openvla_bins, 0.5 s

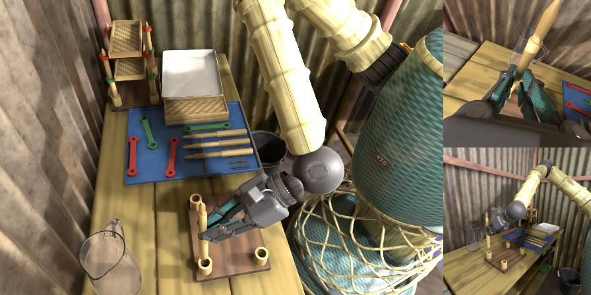R -17 160 601, -80 53 29, -25 -74 63, 14. Camera 766, 4 -67 -74

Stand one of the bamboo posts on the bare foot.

128 132 131 128 128 128 0
